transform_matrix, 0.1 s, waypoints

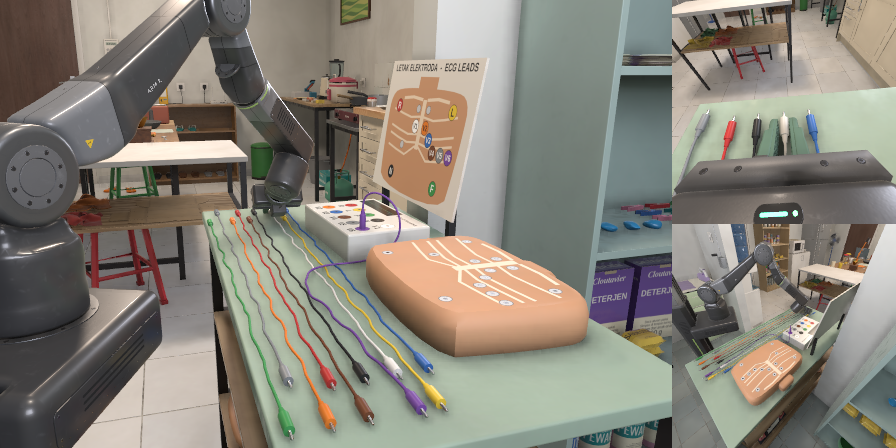R 769 -159 16, 80 33 -50, 38 -92 0, 14. Camera -551 -450 342, 96 9 -26, 10 -100 0
matrix: 0.463 0.383 0.799 0.769 0.189 -0.924 0.333 -0.159 0.866 -0.003 -0.500 0.016; gripper: 0.014

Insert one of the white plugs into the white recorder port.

matrix: 0.461 0.383 0.801 0.769 0.191 -0.924 0.331 -0.159 0.867 0.001 -0.499 0.016; gripper: 0.000
